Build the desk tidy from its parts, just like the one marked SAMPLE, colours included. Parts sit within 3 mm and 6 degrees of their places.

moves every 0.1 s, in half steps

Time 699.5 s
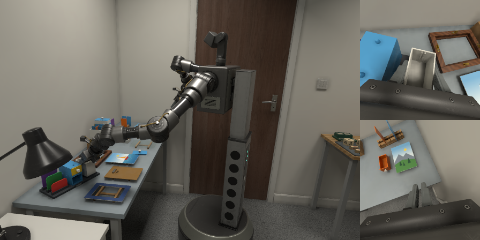C516 R484614748444582515527500596008e497518699 L374645529441573534550500587056e477586506

hold
hold
L502502501
L502500501501500498510
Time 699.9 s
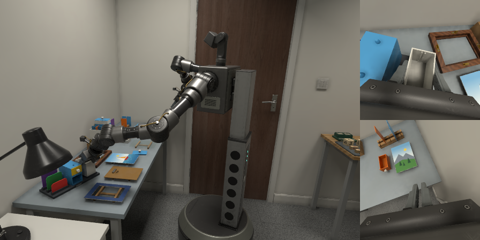C516 R485615748444582515527500596008e497518699 L374646529441573534550500587056e476586506

hold
hold
hold
L501494498
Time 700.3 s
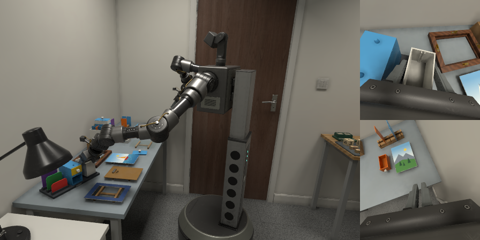C516 R484615748445582515527500596008e497518699 L375646529441573535550499587066e476586506

L508476496
L516454491
L520444489
L518446488
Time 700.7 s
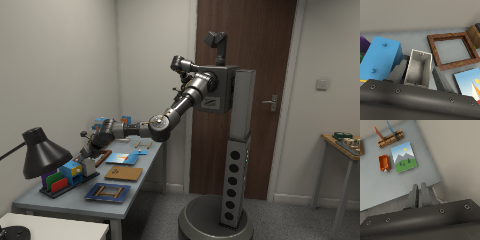C516 R484614748445582515527500596008e497518699 L377637527441573534550499587066e479583501

L512468494
L504488498
hold
hold
